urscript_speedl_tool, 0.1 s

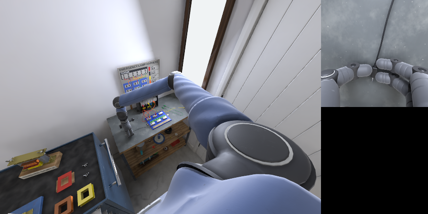R -295 841 574, -1 100 0, 63 0 -77, 7, tips 0 -16 157, 15 13 158, -15 13 158. Base. Head -41 41. Camera 1642, 0 66 75, 100 0 0

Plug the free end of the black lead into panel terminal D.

speedl(in_tool([0.000, 0.000, -0.005, 0.00, 0.00, 0.00]), a=5)
rq_move(247)
set_thumb([0.000, 0.000, 0.000])
set_index([0.000, 0.000, 0.000])
set_middle([0.000, -0.014, -0.001])
set_base([0.000, 0.000, 0.00])
set_head([0.00, 0.00])
